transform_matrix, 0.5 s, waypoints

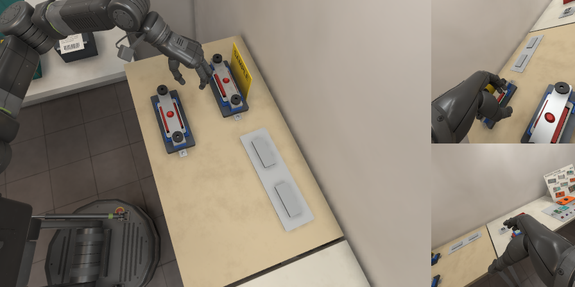R 385 -201 1164, 39 70 -60, 89 -44 7, 96, tips 15 -12 123, 21 106 124, 4 106 125, -13 107 122, -28 104 102. L 498 435 985, 11 -9 -99, -96 26 -13, 40, tips 15 -19 124, 24 -74 125, 7 -74 125, -10 -40 66, -21 -39 59. Camera 525 40 1525, 5 37 -93, 100 -6 3
right matrix: 0.211 0.895 0.393 0.385 0.564 -0.440 0.699 -0.201 0.799 0.074 -0.597 1.164; gripper: 0.096; thumb: 0.015 -0.012 0.123; index: 0.021 0.106 0.124; middle: 0.004 0.106 0.125; ring: -0.013 0.107 0.122; little: -0.028 0.104 0.102
left matrix: -0.266 -0.958 0.109 0.498 -0.962 0.256 -0.091 0.435 0.059 -0.129 -0.990 0.985; gripper: 0.040; thumb: 0.015 -0.019 0.124; index: 0.024 -0.074 0.125; middle: 0.007 -0.074 0.125; ring: -0.010 -0.040 0.066; little: -0.021 -0.039 0.059

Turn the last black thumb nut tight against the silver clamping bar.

left matrix: -0.181 -0.957 0.227 0.543 -0.977 0.148 -0.155 0.555 0.114 -0.250 -0.962 1.004; thumb: 0.016 -0.018 0.125; index: 0.024 -0.075 0.125; middle: 0.007 -0.075 0.125; little: -0.021 -0.040 0.059
